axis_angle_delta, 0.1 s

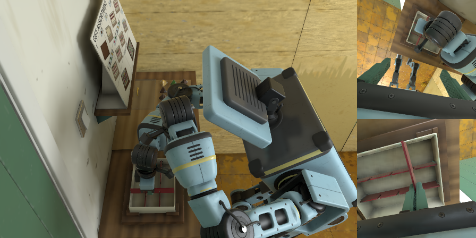R 544 61 91, -1 1 -100, 7 100 1, 2. L 451 112 371, 3 -16 -99, 11 -98 16, 110. Camera 473 722 1150, -4 -69 -72, -100 7 -1

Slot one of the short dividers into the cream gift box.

right position: 0.0 0.0 -0.1; rotation: -0.50 -0.56 0.66 0.2; gripper: 0.0
left position: 0.0 0.0 0.0; rotation: -0.05 0.30 0.95 0.1
